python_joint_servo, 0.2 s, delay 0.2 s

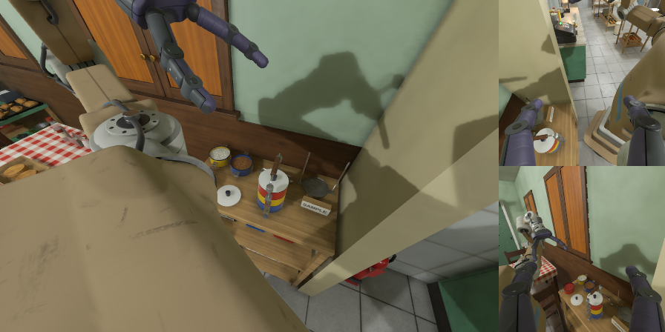R joints 93 33 -38 124 -49 10 -144, 277 19 1482, 5 99 -10, 99 -6 -12, 126, tips 0 -74 146, 0 74 147. L joints 86 102 8 136 -64 71 -137, 153 275 1410, 47 -67 -58, -83 -56 -1, 121, tips 0 70 147, 0 -68 149. Torso joints 618. Base. Head 60 47. Camera 53 70 1487, 34 59 -73, 87 -50 0
right.servo_j([1.628, 0.577, -0.655, 2.172, -0.854, 0.172, -2.511])
right.gripper.move(0.126)
right.move_thumb(0.000, -0.074, 0.146)
right.move_index(0.000, 0.074, 0.147)
left.servo_j([1.494, 1.787, 0.133, 2.367, -1.111, 1.247, -2.398])
left.gripper.move(0.121)
left.move_thumb(0.000, 0.070, 0.147)
left.move_index(0.000, -0.068, 0.149)
torso.move(0.618)
base.move(0.000, 0.000, 0.000)
head.move(1.045, 0.816)

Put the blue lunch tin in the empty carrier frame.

right.servo_j([1.630, 0.579, -0.655, 2.175, -0.852, 0.172, -2.509])
left.servo_j([1.874, 2.010, -0.488, 2.465, -1.208, 1.144, -2.603])
left.gripper.move(0.126)
left.move_thumb(0.000, 0.073, 0.146)
left.move_index(0.000, -0.073, 0.147)
head.move(1.043, 0.814)
